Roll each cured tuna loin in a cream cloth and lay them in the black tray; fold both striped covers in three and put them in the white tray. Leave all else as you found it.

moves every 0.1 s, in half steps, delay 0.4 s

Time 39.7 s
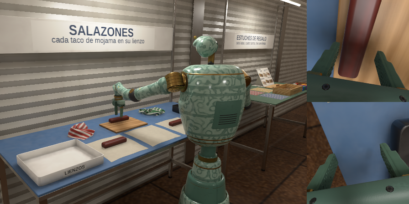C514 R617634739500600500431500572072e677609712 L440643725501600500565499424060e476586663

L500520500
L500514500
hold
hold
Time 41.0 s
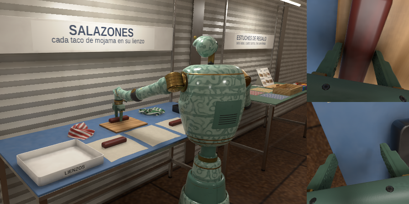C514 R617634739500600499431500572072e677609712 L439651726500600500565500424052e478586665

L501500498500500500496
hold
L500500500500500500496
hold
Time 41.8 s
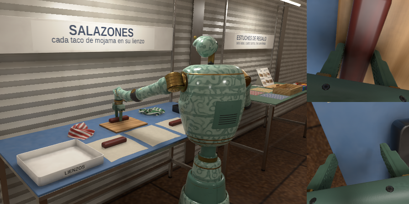C514 R617634739500600499431500572072e677609712 L439651726500600500565500424045e478586665

L519464481
L525478477
L533490470500498500500
L545498460
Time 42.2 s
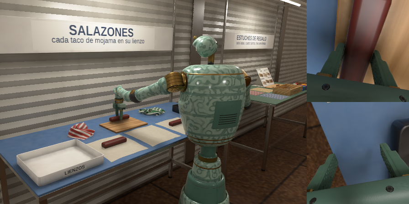C514 R616635739500600499431500572072e677609712 L440647725500600500565501424044e476588661

L554498451
L562498444499498497500
L568498438
L575498433498498499500
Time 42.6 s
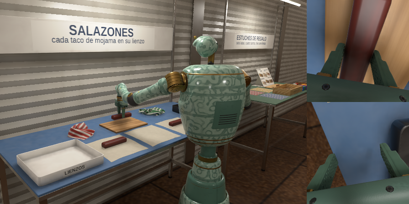C514 R617635739500600499431500572072e677609712 L446643720499600500566501424044e473592652

L579500430
L581500429e488496431
L579500430499498497500e492494437
L576502431
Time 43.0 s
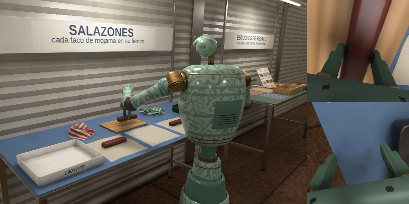C514 R617634739500600499431500572072e677609712 L458643709499600501567501425044e469596637

L575502433
L570500439498498499500
L561500446
L553502453500498500500
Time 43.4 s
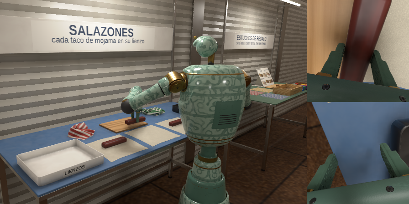C514 R617634739500600499431500572072e677609712 L475643694499600501568501426044e466595622

L545504460
L536510469
L529518474e508512484
L521524481499500497500
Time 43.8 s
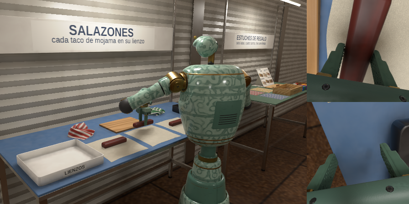C514 R617634739500600499431500572072e677609712 L489644681499600500568501427044e465592613

L516526486
L508524493
L504520497
L500516500
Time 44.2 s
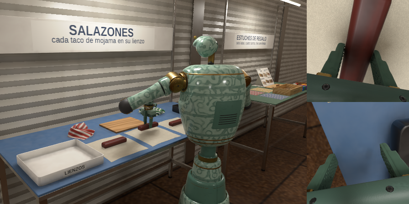C514 R617634739500600499431500572072e677609712 L497647674499600501569501428044e465592609

L500514500
hold
L501500498
hold
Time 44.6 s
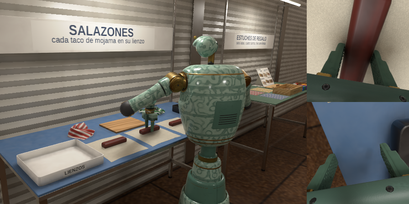C514 R617634739500600499431500572072e677609712 L499652672500600500569500428044e467595607

hold
L500500500500500500516
hold
hold
hold
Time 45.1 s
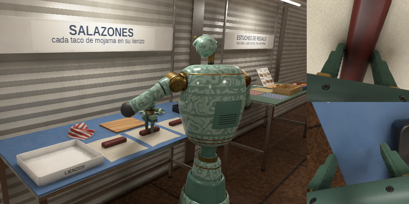C514 R617634739500600499431500572072e677609712 L499654672500600500569500428044e468596607

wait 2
L501474498
L501450498
L498444499
L495452497500500500497
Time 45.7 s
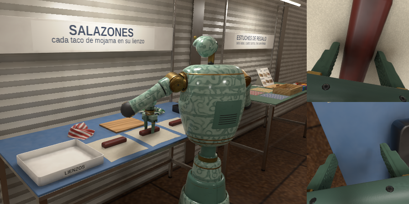C514 R617634739500600499431500572072e677609712 L499654672500600500569500428060e468596607

L484458496
L472462493500500500496
L453468487e487450473
L433472481500500500497
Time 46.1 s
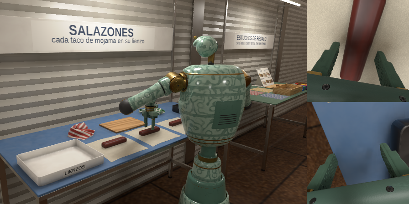C514 R617634739500600499431500572072e677609712 L499646672500600500569500428060e465591608

L416476479
L412480479
L441488488
L479494496
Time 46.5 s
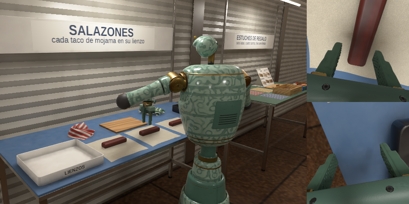C514 R617634739500600499431500572072e677609712 L493638671500600500569500428053e462582605

hold
hold
hold
L503500504 B500501501
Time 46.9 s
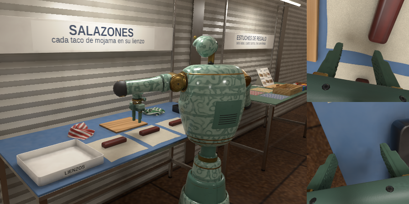C514 R617634739500600499431500572072e677609712 L476634667500600501569500428050e459562598

L504500509 B499502503
L505500512500502500500 B498503504
L508500515 B497504506
L511500522500502500500 B497505508
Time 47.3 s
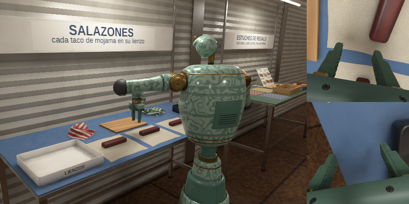C514 R617634739500600499431500572072e677609712 L477634667500600501569501428050e459562598

L514500530500504500500 B496506510
L516500535500506500500 B495507511
L519500537500506500500 B494508512
L520498540500506500500 B494509514
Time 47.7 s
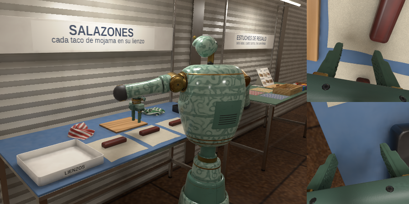C514 R614634738500600499429500571072e676609711 L477634667500600500569500428050e459569597

L523498543500506500500 B494510515
L522500549500506500500 B493511517
L524500553500506500500 B492511518
L526500554502508501500 B491512519
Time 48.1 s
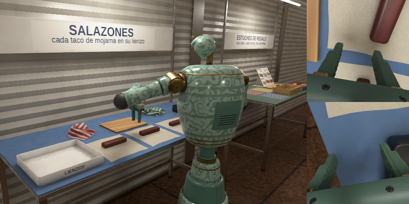C514 R608634735500600499427500568072e671609711 L477634667500600500569500428050e459581597

L530498556502508501500 B491512519
L531500558500508500500 B491513520
L529500562500508500500e515524571 B491513521
L531500563500508500500e518522570 B491514522
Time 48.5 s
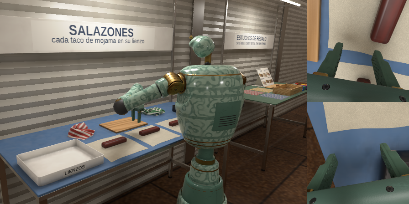C514 R599634731500600500424500565072e663609710 L476634668500600500569500428050e459589598

L531498563502508501500e518516570 B490514522
L532498561502510501500e517512567 B490514521
L533498562500510500500e519510568 B490514522
L532498564500508500500 B491514522
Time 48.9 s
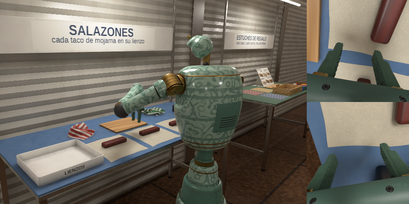C514 R589635725500600499420500560072e655609709 L476634668500600500569500428050e459594599

L529500562502508501500 B491513521
L530500560502508501500 B491513521
L531498558502508501500 B491513520
L528498555500508500500 B491513519
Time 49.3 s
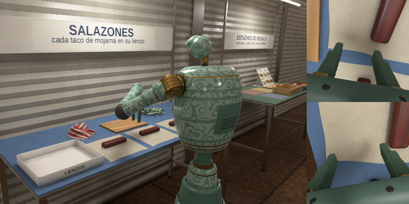C514 R579634718500600500416500554072e645609706 L476634668500600499569500427050e461597600

L526498554501508498500e529506553 B491512518
L525498551503508499500 B492511518
L525500547502506501500 B493510517
L523500543502506501500 B494509515
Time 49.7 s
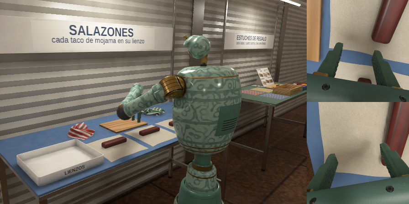C514 R570634712500600500413500549072e637609704 L476634668499600500569500427050e463597599

L520500540500506500500 B494509513
L516498535500504500500 B495508512
L514498530502504501500 B495507511
L514498525502504501500 B496506509
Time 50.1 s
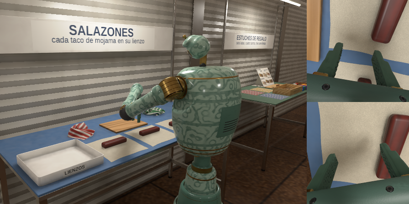C514 R562634705500600500410500544072e629609701 L476634668500600500569500427050e467598599

L511498522 B497505507
L507498517500502500500 B498503506
L505500512 B498502504
hold
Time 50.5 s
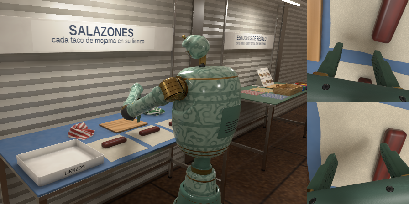C514 R557634701500600500409500541072e624609699 L476634668500600500569500427050e470597598

hold
hold
hold
R454500501500506500495 L494502504
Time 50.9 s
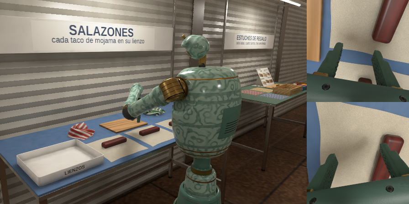C514 R555635699500600499408500540072e622609697 L476634668500600500569500427050e472596598

R408502504500512500490 L487506507500500500497
R389504506500514500500 L484510510
R393506506500516500495 L484510510
R403508504502516501500 L488508510500498500500
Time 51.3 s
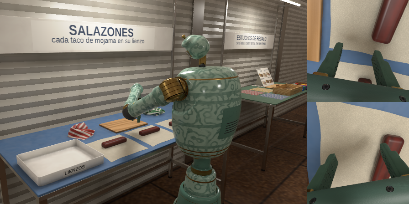C514 R555635699500600499408500540072e622609697 L476634668500600500569500427050e472596598

R409508503501514503496 L489510508500498500496
R415510504501514503500 L487512507
R419512504502516501495 L487514507
R428514504502516501500 L490512506
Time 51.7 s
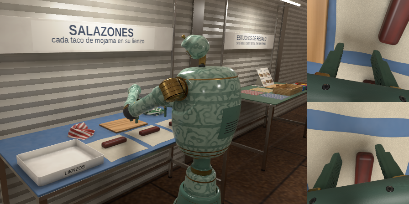C514 R532636701501600499413501550057e601609697 L473636671500600500569500428047e473597599

R437512504501516503495e440492464 L493512505502500501497
R446514504501514503500 L493514505
R453514503504514502495 L493516505500498500500
R465516502504516502500 L495516504
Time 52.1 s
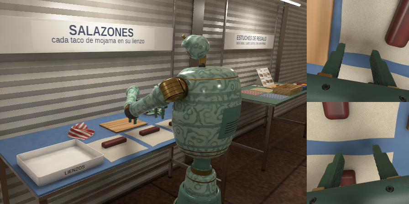C514 R514638702501600499419501559048e583609690 L470639672500600500570499428043e474596601

R476516503502514501500 L495514504
R483518503500508500500 L496516503
R488518501 L496518503502500501497
R490522502 L499520502500500500497
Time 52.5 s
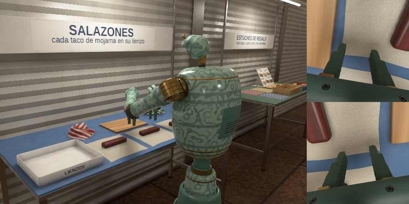C514 R503641702500600500426500567038e571607683 L468643674501600500570499429040e475597602

R493524501 L499520502
R496526500 L499522502
R496528500 L497524501
R496528500 L499526502
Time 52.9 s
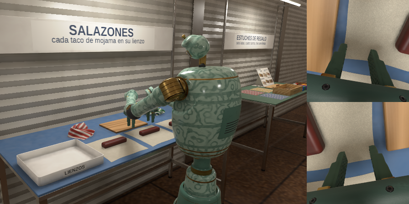C514 R499645703501600500430501571038e566606678 L467647674500600500570500429037e477598602

R497526501 L500524500
R500516500 L501514498
hold
hold
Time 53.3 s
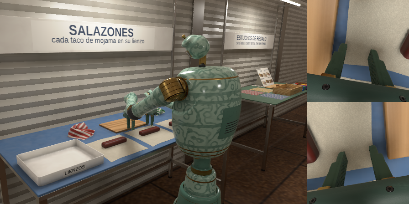C514 R498651703501600500430501571038e564607675 L467652675501600500570499429037e478598603

R500500500
hold
hold
hold
hold
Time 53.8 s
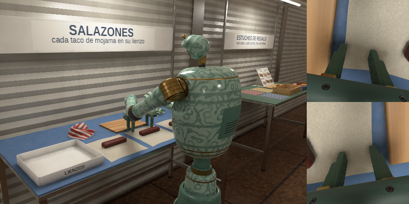C514 R498654703500600500430500571038e563607673 L467655675501600500570499429037e479599603

R503498499 L502498501
hold
L503500499
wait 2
L500498500
